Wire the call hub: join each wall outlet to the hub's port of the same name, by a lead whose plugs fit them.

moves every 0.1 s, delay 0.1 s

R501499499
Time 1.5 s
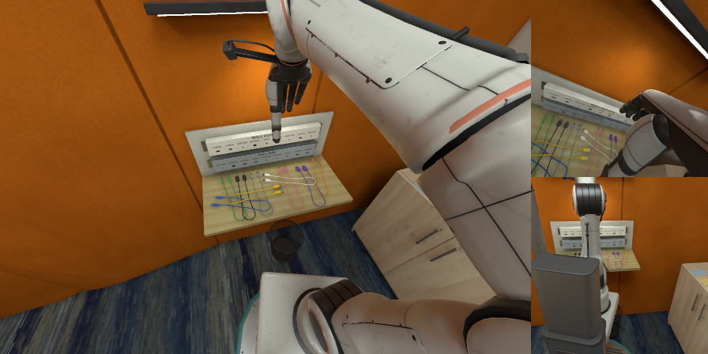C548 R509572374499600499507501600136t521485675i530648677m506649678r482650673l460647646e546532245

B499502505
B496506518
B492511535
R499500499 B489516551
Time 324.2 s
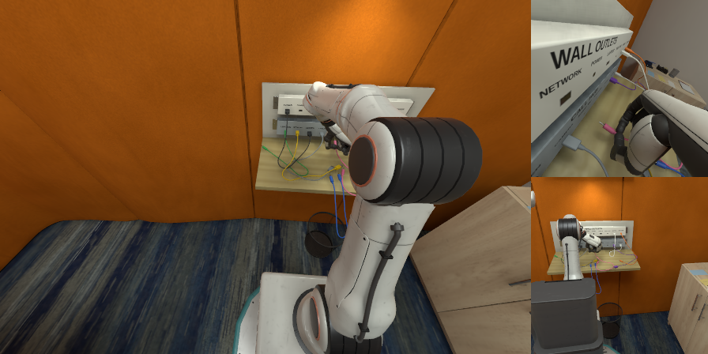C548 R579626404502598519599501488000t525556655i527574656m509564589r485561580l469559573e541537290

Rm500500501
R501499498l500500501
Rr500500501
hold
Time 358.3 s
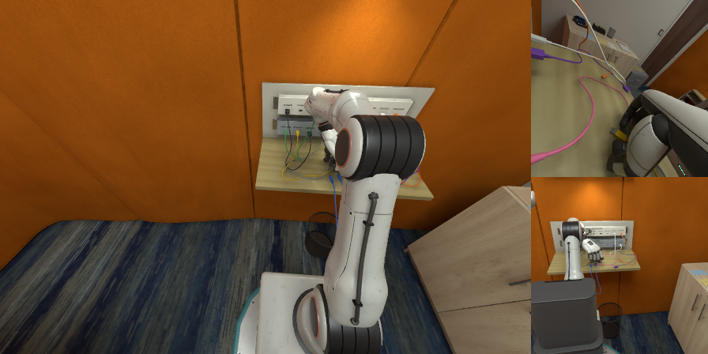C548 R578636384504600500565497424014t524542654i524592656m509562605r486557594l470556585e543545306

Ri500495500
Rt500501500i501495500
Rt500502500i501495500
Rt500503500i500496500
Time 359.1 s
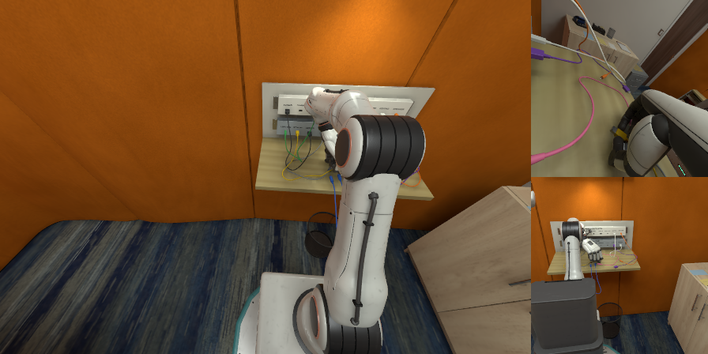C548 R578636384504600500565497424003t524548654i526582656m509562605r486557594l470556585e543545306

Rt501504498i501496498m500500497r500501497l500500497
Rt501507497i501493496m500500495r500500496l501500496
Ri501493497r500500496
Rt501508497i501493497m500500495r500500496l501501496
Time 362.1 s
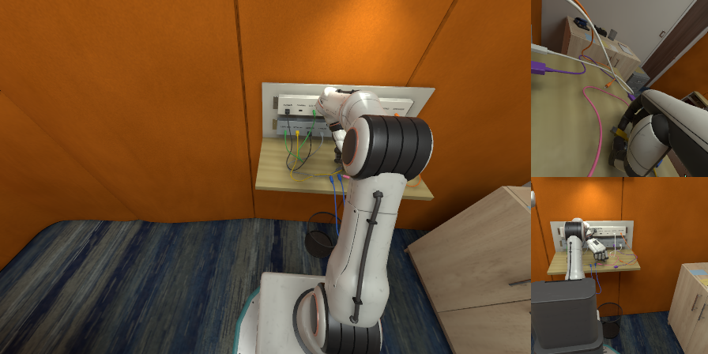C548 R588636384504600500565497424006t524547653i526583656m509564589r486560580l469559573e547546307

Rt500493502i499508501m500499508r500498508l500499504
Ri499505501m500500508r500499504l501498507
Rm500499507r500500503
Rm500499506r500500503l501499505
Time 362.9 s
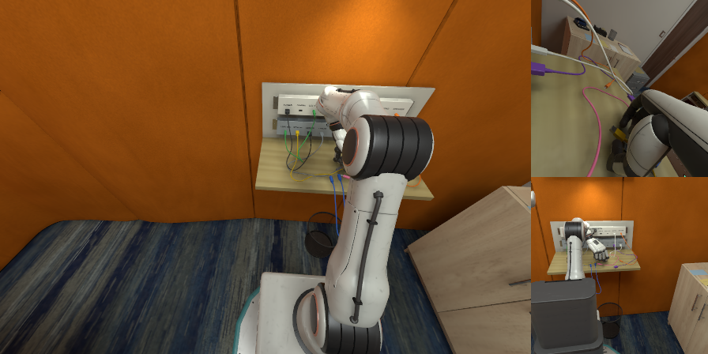C548 R588635384504600500565497424015t525542654i524594656m509562604r486557593l470555584e547545306

R488492488t499497501i499500501m500500503r500500503l500500502
R485494486t499498502i500498502
R487495487t500499502i500498502
R493497493t500500501i500499500
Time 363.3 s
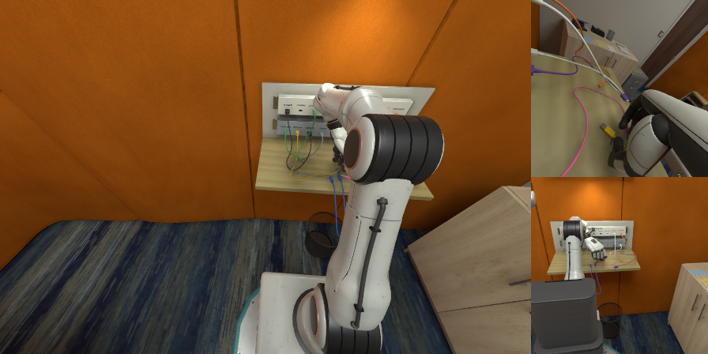C548 R583632380504600500565497424009t524545654i525589656m509561604r486557593l470556584e545542301

Rt500504499i500496499m500500499r500500498l501500499
Rt500502500i500498500m500501500r500499500l501500500
Rt500502499i500498499r500500499l500500499
Rt500500501i500499500m500500501r500500501l500499500
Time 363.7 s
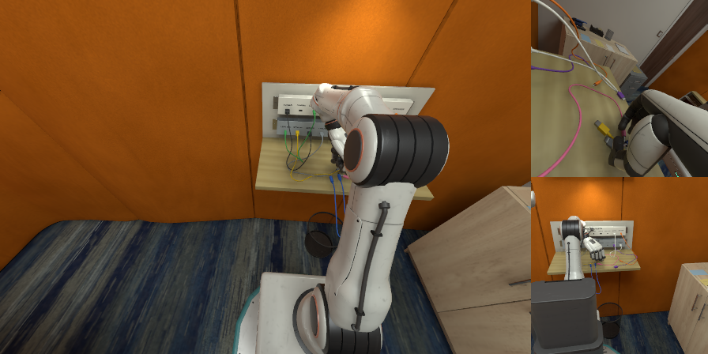C548 R581631378504600500565497424004t524549654i525585656m509562605r486557593l470556584e544541300

Rt500501499i500497499m499500500r500500499l500500499
R500499498t501504498i501494498m500500496r500501497l501501497
Rt500499500i500500501m500500501r500500501l501500500
Rt500498501i500502501m500500502r500500502
hold
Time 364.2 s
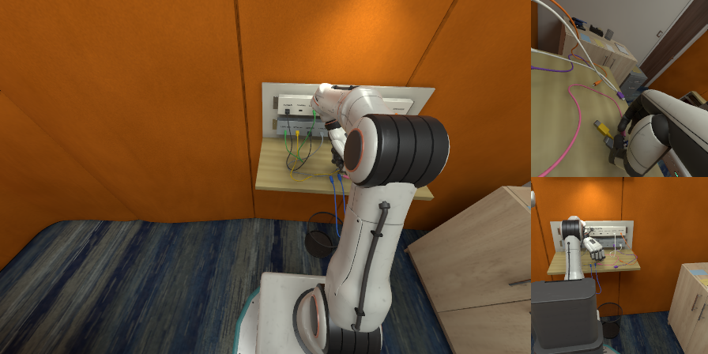C548 R581631378504600500565497424001t525550654i526583656m509561604r486557593l470556583e544541300

Rl500500501
R501500499t499498500i499502500
R507502503500501500500t500493500i499508500
R513504507500502500500t500492500i499508500
R516505509500503500500
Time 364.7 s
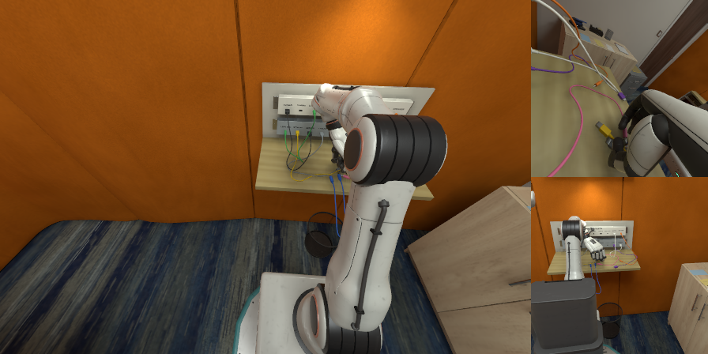C548 R583632379504600500564497423011t524544654i525590657m509562605r486557594l470555585e545542301

R515505509500503500500
R510505506
R505506503
R502507500
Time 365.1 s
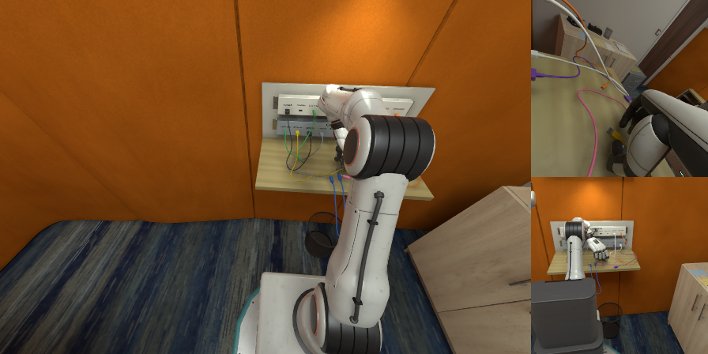C548 R588635383504600499562497421016t524540654i525593657m509562605r486557594l470555585e547545306

R500507499
R500504499
hold
Rt500500501
Rt500506501i500495500
hold
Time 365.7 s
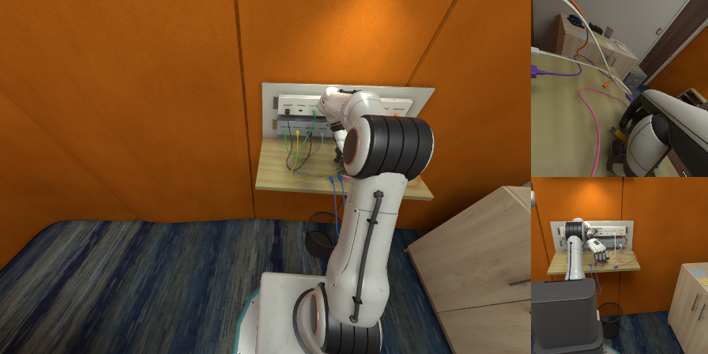C548 R589636383504600500562497421016t524540654i525593656m509562605r486557594l470555585e547546307

Rt500504500i500495500
Ri501495500
hold
Rt500502501i500496501
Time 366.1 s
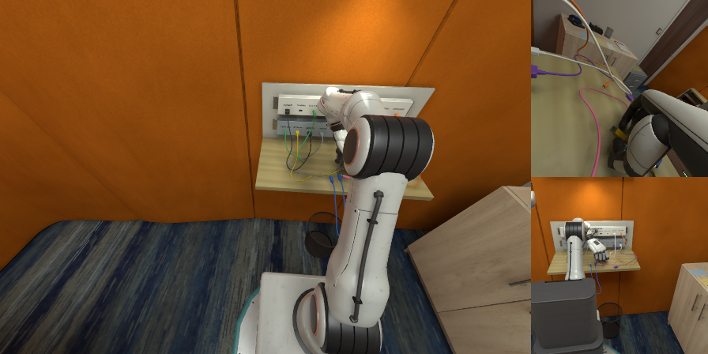C548 R589636383504600500562497421008t524545654i525588656m509561605r486557594l470555585e547546307

R500502499t500503501i500496501
Rt500503501i500496501
Rt500504500i500495500
Rt500499500i500499500
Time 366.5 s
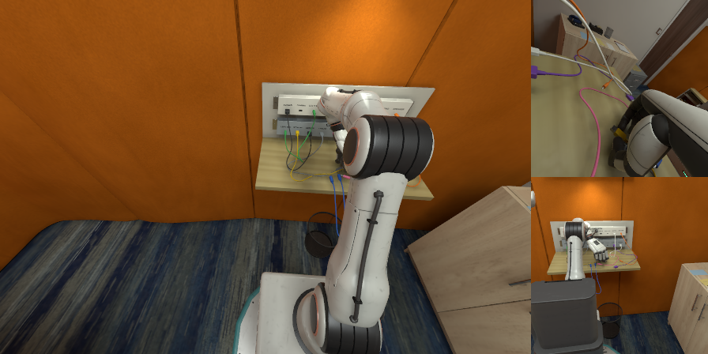C548 R589636383504600500562497421004t524547654i526583657m509561605r486557594l470555585e547546307

Rt501503498i501497498m500500498r500500498l500500498
Rt501506497i501494497m500499495r500500496l501500496
Rt501508497i501493496r500500496
Rt501508498i501493497m500500495r500500496l501501496
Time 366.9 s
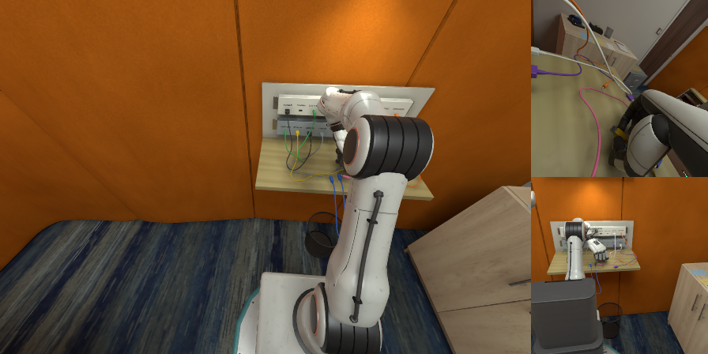C548 R589637383504600500562497421003t524548653i526582656m509561604r486557593l470555584e547546307

Rm500500495r500500496l501501496
Rm500500496r500500496
Ri501493498m500500496r500501496l500501497
Rm500500496r500501496l500501497
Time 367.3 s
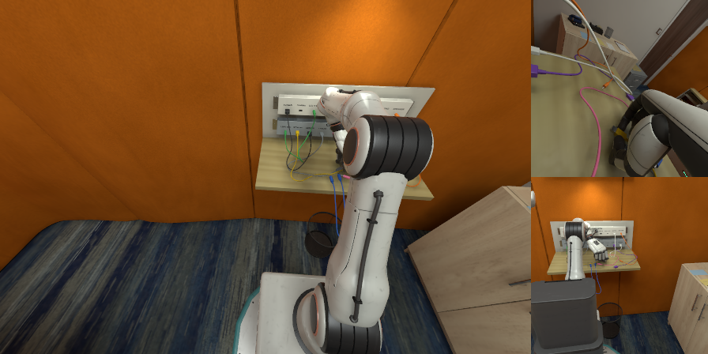C548 R589637383504600500562497422000t524549653i526581655m509561597r486557587l470556578e547546307

Rm500500496r500501496l500501497
R500499498i501493497m500501497r499501496l500501497
R499493499
R497488500500498500500m500502498r499502498l500501498
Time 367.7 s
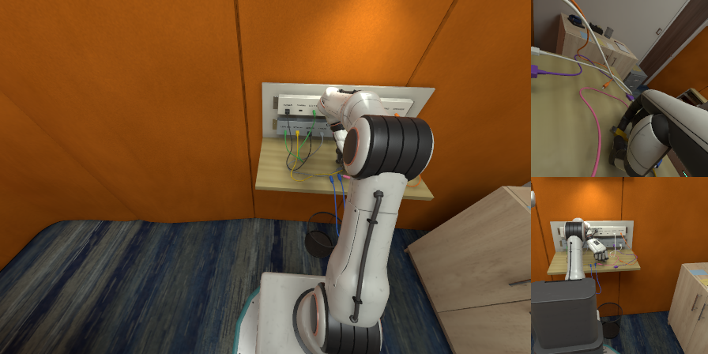C548 R589636383504600499562497421001t524549654i526581656m509561591r486558582l470558574e547546307

R494487502500494500500
R491491505500490500500
R489495508500486500500m500501499r500502499
R487498509500484500500
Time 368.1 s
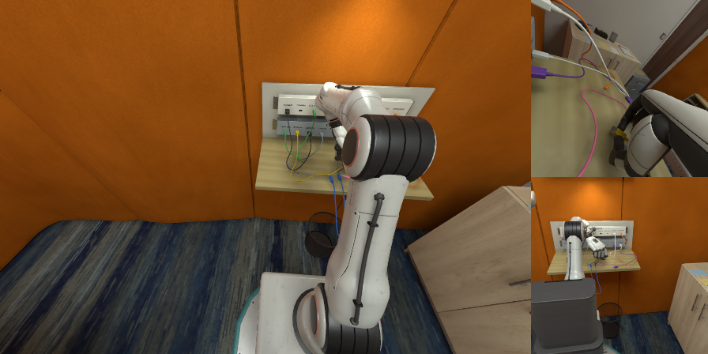C548 R586632385504600500568497427002t524549654i526581656m509563590r486560580l469559572e546544305

R487498509500483500500
R487498509501482500500
R488499508501483500500
R489501506501483500500
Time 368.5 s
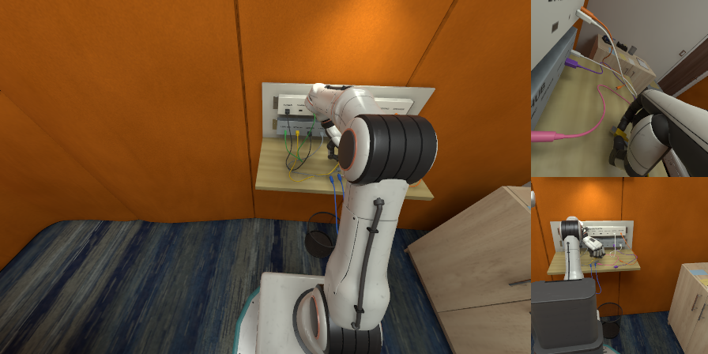C548 R581632389504600500583497444002t524549654i526581656m509564589r486561579l469559572e542542301

R490502505501483500500
R491501505501483500500
R491502504500483500500
R492503504500484501500
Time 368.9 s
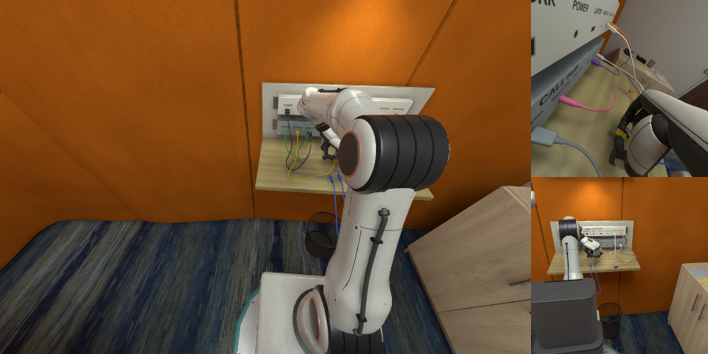C548 R576633392504600502596497471002t524549654i526581656m509564589r486561579l469559572e541539296

R493504504501486501500
R495505502501491500500
R496507501501496500500
R498506500
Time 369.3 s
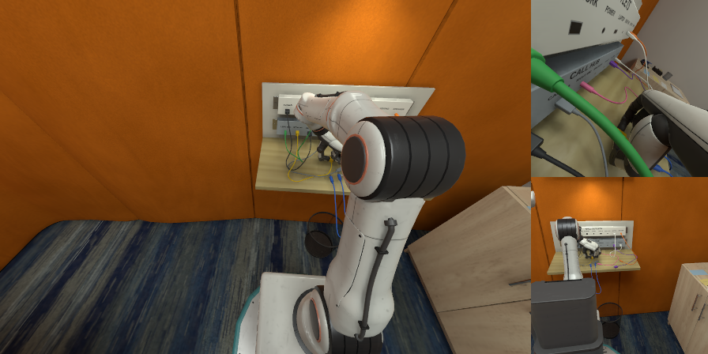C548 R573635394503600502600497491002t524549654i526581656m509564589r486561579l469559572e540538292

hold
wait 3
Rt501504499i500496499
Rt500501500i500499500
Rt500499500i500501500
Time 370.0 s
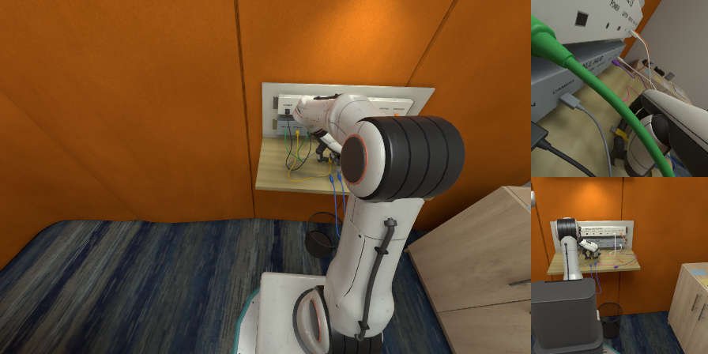C548 R572636395503600503600497492002t524549654i526581656m509564589r486561579l469559572e540538292

Rt500498500i500502500
Rt500498500i500502500
Rt500497500i499503500
Rt501493500i499508500m500499505r500499502l500499502
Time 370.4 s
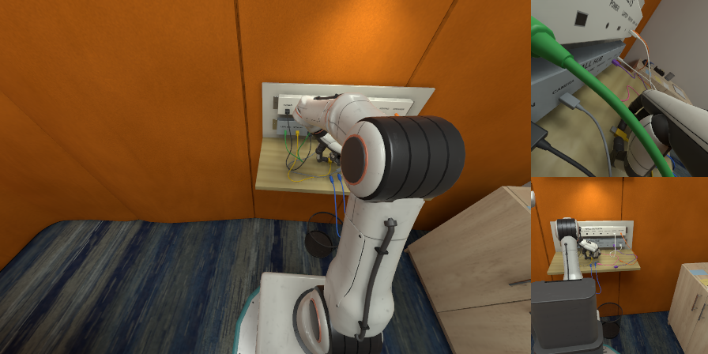C548 R572636395503600503600497491005t524547654i526582656m509564589r486561579l469559572e540538292

Rt501493501i499509501m500499508r500497509l501497507
Rt501494501i499508501m500499508r500499507l501498505
Rt500496502i499506501m500500508r500499504l501499508
Rm500499508r500500503l501499505
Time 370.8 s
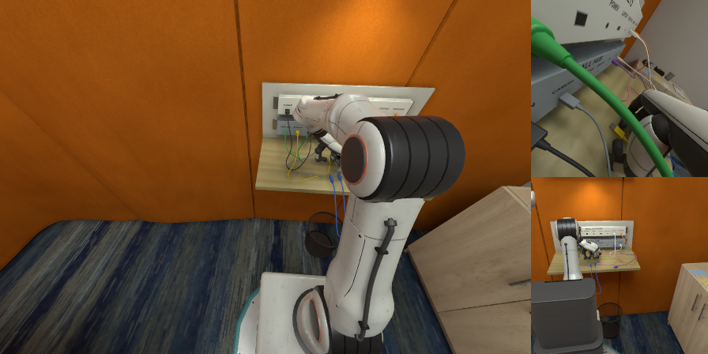C548 R572636395503600503600497491014t524542653i525590656m509563595r486559585l469556577e540538292

Ri499502501m500499506l501499505
R500498499t500501501i500501500m500499504r500499506l500500503
R500493498t500505499i500497499m499500500r500499503l500500501
R500489495500498500500t500509497i501493497m500500496r500500498l501501497
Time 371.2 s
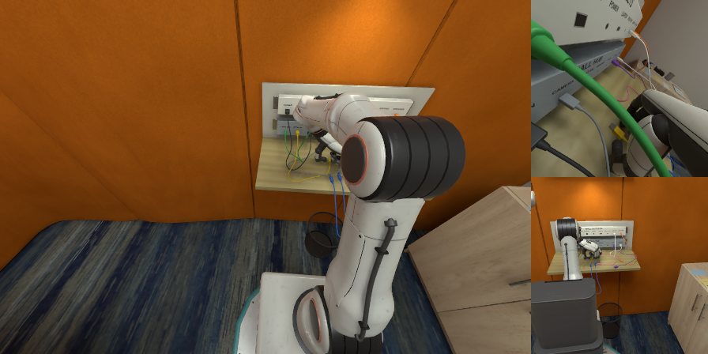C548 R572636394503600503600498491017t525540655i524595657m509561605r486558591l470555584e540538292

R500489488500495500500t501510497i502491497
R500493481500492500500t500497501i500500501m500500503r500499503l500500502
R499494478500491500500t500497503i500498503
R499495480500493500500t499499502
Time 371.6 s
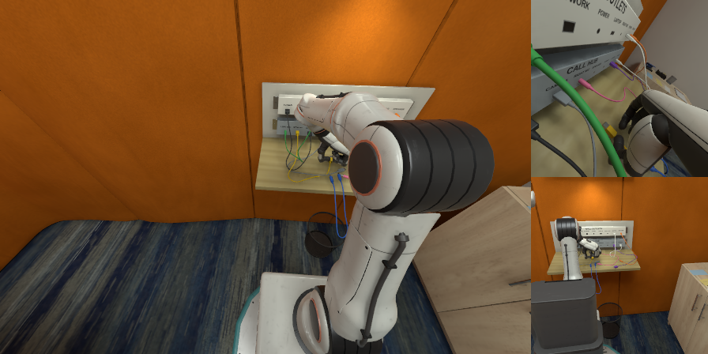C548 R572632390502600503600498498005t525548652i525588654m509561602r486557590l470556582e540535285

R500497489500496500500t500504500i500495500
Rt500504499i500497498m500501499r500500499l501500499
R500500500t500501500i500498500m500501500r500501500l501500500
R500500500t500501499i500498499m500500499r500500499l500500499
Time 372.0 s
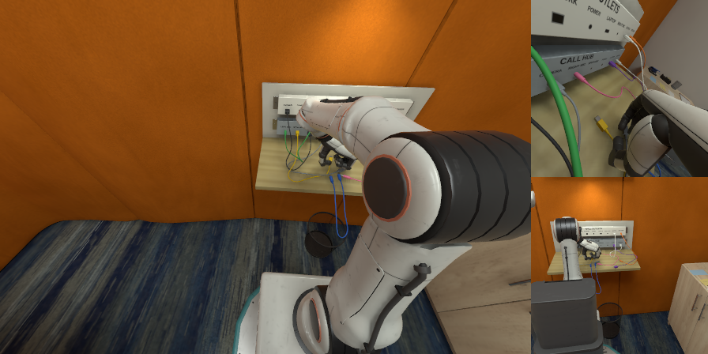C548 R572631385502600504600497506005t525548654i525586657m509561606r486557594l469556585e540533278

Rt500504498i501495498m500500496r500501497l500500497
R501500500500501500500t500500501i500499500m500500501r499500500l500500501
R500503505500506500500i500501501l500500501
R499507510500512500500r500500502
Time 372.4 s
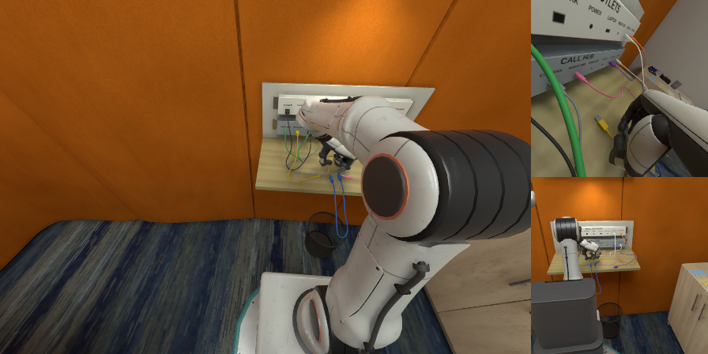C548 R572631385502600503600498505000t525551653i526582655m509562602r486557592l470556583e540533278

R499508511500511500500t500499500
R500508507500507500500l501500500
R500507503500503500500
R500507500
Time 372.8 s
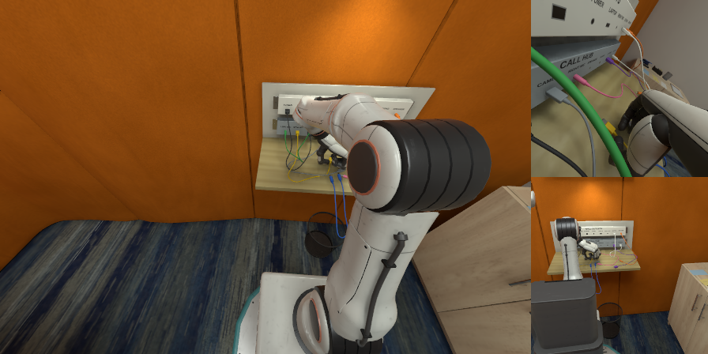C548 R572635389503600503600497490003t524549655i526585656m509562605r486557594l469556584e540536287

R500505499
hold
R500503499500500500500
Rt500504501i500496501
hold
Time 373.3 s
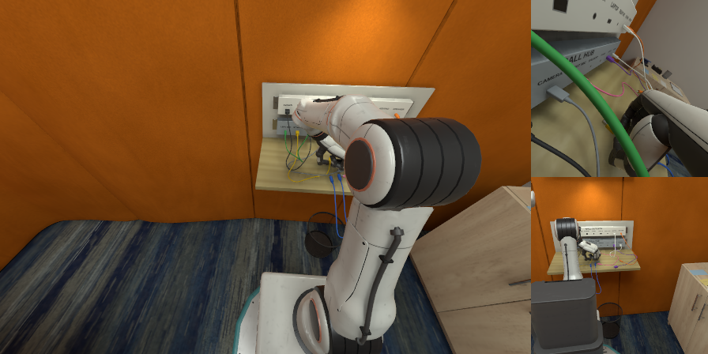C548 R571636390503600503599497490003t524549654i526585656m509562605r486557594l470556584e540536289

Rt500504501i500496501
Rt500503500i500496500
Rt500503500i500495500
Rt500503500
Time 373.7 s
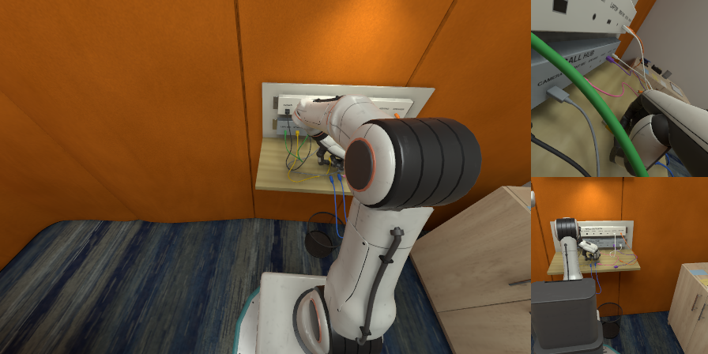C548 R571636390503600503599497490000t524553654i526580656m509562605r486557594l470556584e540536289

Rt500498501i501496501
Rt500501499i500498499m500500499
Rt501505497i501495497m500500496r500500496l500500497
Rt501509496i501492496m500499495l501500496
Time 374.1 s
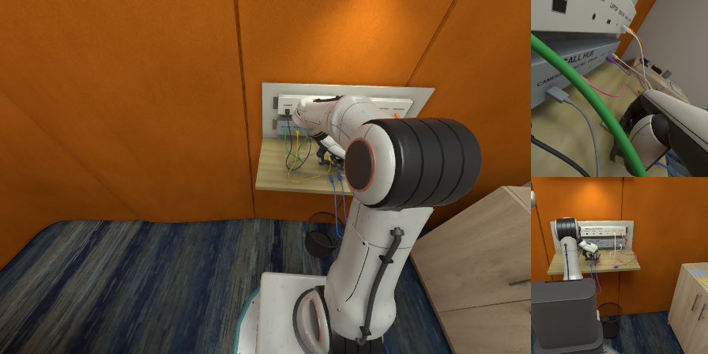C548 R572636390503600503599497490000t525554654i527577656m509561605r486557594l470556584e540536289

Rm500500495r500500496l501501496
Rm500500495r500500496l501501496
Rm500500496r500500496
Rm500500496r500501496l500501497
